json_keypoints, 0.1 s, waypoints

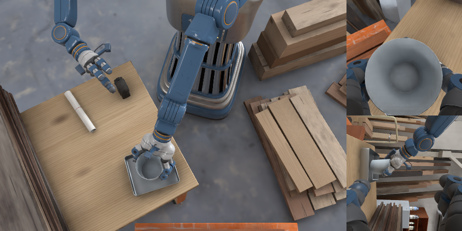R 560 -232 1034, 51 86 0, 0 -1 100, 100, tips 0 -62 116, 16 60 117, -15 60 117. L 764 -23 944, 66 -13 -74, -19 -98 0, 78, tips 0 51 116, 15 -50 117, -15 -49 117. Camera 925 107 2056, -29 -9 -95, -29 96 -1
{"right": {"points": [498.1, -334.7, 1033.7, 559.5, -231.4, 974.2, 560.1, -232.1, 1093.9], "thumb": [0.0, -61.9, 115.9], "index": [15.6, 60.4, 117.3], "middle": [-15.2, 60.2, 117.3]}, "left": {"points": [684.2, -7.8, 1033.0, 754.5, -71.3, 944.5, 773.0, 24.8, 944.3], "thumb": [0.0, 50.9, 115.8], "index": [15.4, -50.4, 117.3], "middle": [-15.3, -48.8, 117.5]}}

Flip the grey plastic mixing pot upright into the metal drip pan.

{"right": {"points": [498.3, -334.9, 1034.3, 559.5, -231.7, 974.4, 559.6, -231.6, 1094.1], "thumb": [0.0, -62.2, 115.8], "index": [15.6, 60.8, 117.2], "middle": [-15.2, 60.6, 117.3]}, "left": {"points": [684.3, -6.8, 1013.3, 756.0, -63.1, 924.9, 771.7, 18.6, 924.7], "thumb": [0.0, 43.6, 115.8], "index": [15.3, -42.9, 117.3], "middle": [-15.2, -43.9, 117.4]}}
